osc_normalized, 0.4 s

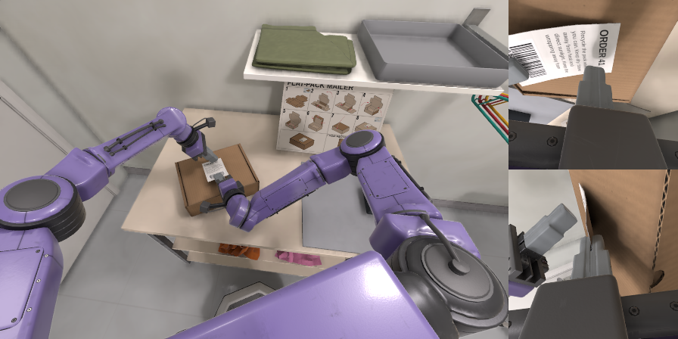R 526 -39 891, 92 17 -34, -35 -2 -94, 0. L 611 -40 900, -4 -43 -90, 99 -11 1, 0. Base. Head -20 54. Camera 119 -25 1471, 55 -20 -81, -34 -94 0

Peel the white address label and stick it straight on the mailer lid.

[0.000, 0.000, 0.000, 0.000, 0.000, 0.000, 1.00, 0.004, 0.005, -0.096, 0.000, 0.000, 0.000, 1.00, 0.000, 0.000, 0.000, 0.000, 0.000]
